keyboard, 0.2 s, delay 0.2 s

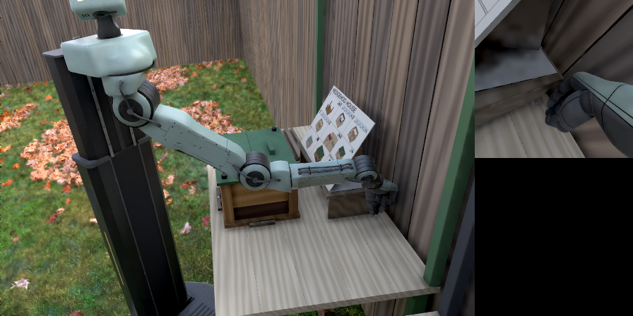R 429 846 1048, 0 100 0, 81 0 58, 12, tips 19 39 149, 31 71 150, 8 69 150, -13 50 70. Base. Camera 897, -5 49 87, 100 9 0

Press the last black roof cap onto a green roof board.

> r17 x12 ring 0 2 -2
